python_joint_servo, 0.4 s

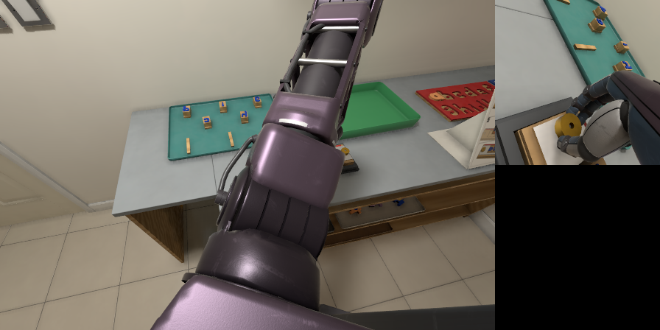R joints 16 115 -118 112 103 46 6, 68 -520 55, 0 0 -100, 87 -49 0, 20, tips 13 21 105, 20 55 106, 5 53 105, -9 36 47, -18 35 43. Torso joints 680. Base. Head -74 53. Camera 68 -75 593, 16 -58 -80, -96 -27 0
arm.servo_j([0.281, 2.005, -2.057, 1.960, 1.803, 0.798, 0.108])
arm.gripper.move(0.020)
arm.move_thumb(0.013, 0.021, 0.105)
arm.move_index(0.020, 0.055, 0.106)
arm.move_middle(0.005, 0.053, 0.105)
arm.move_ring(-0.009, 0.036, 0.047)
arm.move_little(-0.018, 0.035, 0.043)
torso.move(0.680)
base.move(0.000, 0.000, 0.000)
head.move(-1.300, 0.921)

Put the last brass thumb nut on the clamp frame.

arm.servo_j([0.254, 2.018, -1.890, 2.206, 2.764, 0.852, -0.063])
arm.gripper.move(0.005)
arm.move_thumb(0.016, 0.040, 0.099)
arm.move_index(0.019, 0.045, 0.102)
arm.move_middle(0.005, 0.048, 0.103)
